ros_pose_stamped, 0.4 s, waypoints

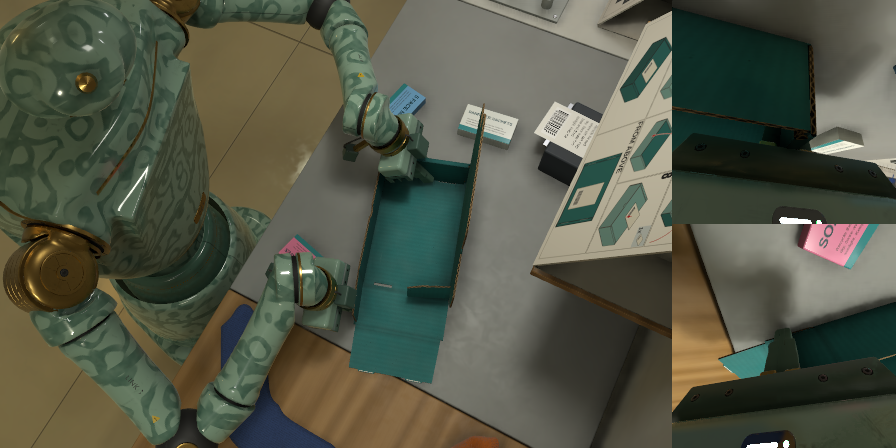R 475 -125 20, 29 14 -95, -2 99 14, 0. L 561 150 22, 50 1 -87, -1 100 1, 9. Base. Camera 636 -414 1161, -18 35 -92, 97 23 -10
right_pose: {position: {x: 0.4750, y: -0.1250, z: 0.0199}, orientation: {x: -0.002, y: 0.987, z: 0.069, w: 0.147}}
right_gripper: {position: 0.0000}
left_pose: {position: {x: 0.5607, y: 0.1496, z: 0.0220}, orientation: {x: -0.004, y: 0.966, z: 0.006, w: 0.259}}
left_gripper: {position: 0.0091}
base: {forward: 0.0000, left: 0.0000, turn_left: 0.000}

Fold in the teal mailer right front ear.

right_pose: {position: {x: 0.5266, y: -0.0936, z: 0.0204}, orientation: {x: -0.004, y: 0.992, z: 0.106, w: 0.074}}
right_gripper: {position: 0.0004}
left_pose: {position: {x: 0.5610, y: 0.1502, z: 0.0163}, orientation: {x: 0.000, y: 0.964, z: 0.008, w: 0.267}}
left_gripper: {position: 0.0000}
base: {forward: 0.0000, left: 0.0001, turn_left: 0.000}
